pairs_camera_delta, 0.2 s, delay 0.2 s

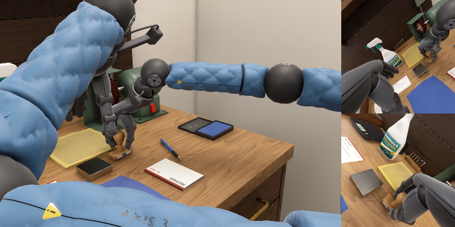R -134 78 872, 2 93 36, -92 -12 38, 25, tips 17 25 124, 25 66 125, 6 66 125, -14 66 121. L -145 12 597, 2 93 36, 73 23 -65, 96, tips 17 13 122, 29 -106 123, 6 -107 125, -18 -107 121. Camera 424, -2 -93 -36

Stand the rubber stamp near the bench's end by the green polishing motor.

R: grip=-15 thumb thumb_x=+0 thumb_y=+7 thumb_z=+0 index index_x=-1 index_y=-9 index_z=+0 middle middle_x=+0 middle_y=-8 middle_z=+0 ring ring_x=+1 ring_y=-9 ring_z=+0 | L: position x=+0 y=+0 z=+0 rotation rx=+0.0 ry=+0.0 rz=+0.1
